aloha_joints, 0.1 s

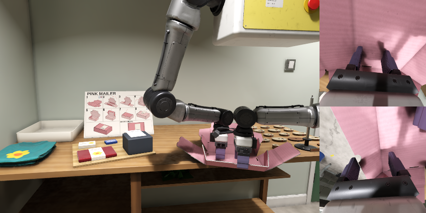R joints -13 13 -70 103 -8 -87 3, 66 19 45, 0 0 -100, 93 -37 0, 75. L joints 8 20 -73 97 14 -80 -41, 211 40 15, 0 0 -100, -93 37 0, 50. Torso joints 553. Base. Camera -626 418 366, 98 -11 -15, -11 -99 1
[0.141, 0.352, -1.267, 1.690, 0.238, -1.400, -0.710, 0.53, -0.231, 0.223, -1.226, 1.803, -0.146, -1.517, 0.046, 0.80, 0.553, 0.000, 0.000, 0.000]

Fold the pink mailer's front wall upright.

[0.140, 0.346, -1.268, 1.668, 0.236, -1.383, -0.713, 0.53, -0.226, 0.219, -1.222, 1.744, -0.142, -1.463, 0.049, 0.80, 0.553, 0.000, 0.000, 0.000]
